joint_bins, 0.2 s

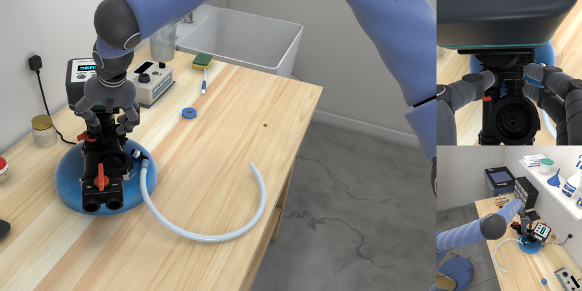R joints -13 130 -9 104 -65 8 -52, 585 -828 240, 3 -42 -90, -96 24 -14, 39, tips 0 -31 176, 15 31 178, -15 31 178. Torso joints 685. Camera 720 62 869, -35 -71 -62, -92 39 7

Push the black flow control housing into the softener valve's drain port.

132 130 128 129 126 131 127 100 128 115 129 128 137 128 128 138 128 128
